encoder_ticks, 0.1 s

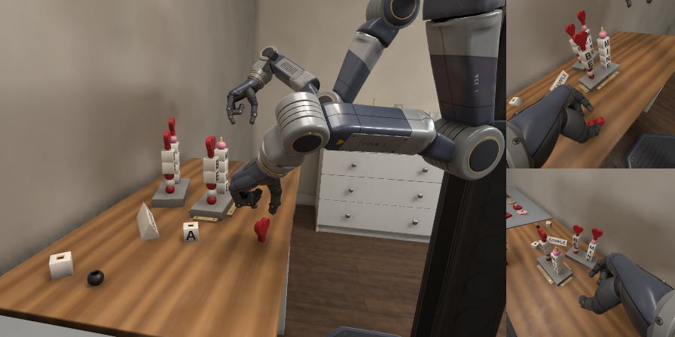R joints -17 32 51 96 20 -111 -39, 472 -198 202, -17 37 -91, 91 43 0, 27, tips 15 18 124, 15 76 125, 6 43 74, -10 40 66, -21 39 60. L joints 45 -14 -20 108 37 -84 -42, 347 154 79, -14 -36 -92, -92 38 -1, 16, tips 15 -25 124, 15 -69 126, 6 -43 74, -10 -40 66, -21 -39 60. Torso joints 665. Base. Camera 262 718 321, 18 -94 -28, -98 -19 2
1855,2409,2630,3142,2279,784,1601,27,15,18,124,15,76,125,6,43,74,-10,40,66,-21,39,60,2565,1884,1825,3281,2466,1092,1568,16,15,-25,124,15,-69,126,6,-43,74,-10,-40,66,-21,-39,60,665,0,0,2048

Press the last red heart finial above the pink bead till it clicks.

1855,2409,2630,3142,2279,784,1601,27,15,18,124,15,76,125,6,43,75,-10,40,66,-22,39,60,2564,1882,1826,3272,2466,1101,1562,16,15,-25,124,15,-69,126,6,-43,74,-10,-40,66,-21,-39,60,665,0,0,2048
